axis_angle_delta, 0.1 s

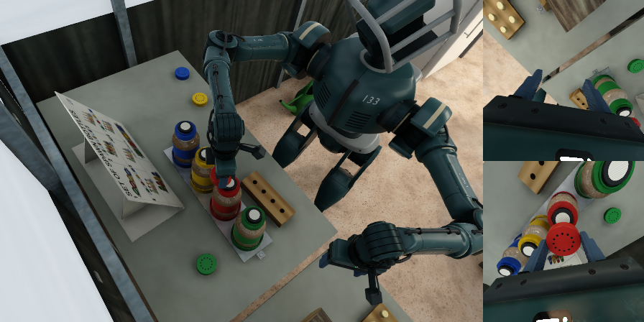R 533 -107 234, 0 -1 -100, 63 77 -1, 60. L 508 276 241, 0 0 -100, 52 -86 0, 76. Base. Camera 864 157 996, -45 -28 -85, -68 72 12

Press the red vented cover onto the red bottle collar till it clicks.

right position: -0.6 0.9 0.2; rotation: 0.92 0.39 -0.01 0.3; gripper: 4.5
left position: 0.0 0.0 0.0
base: 0.0 0.0 0.0
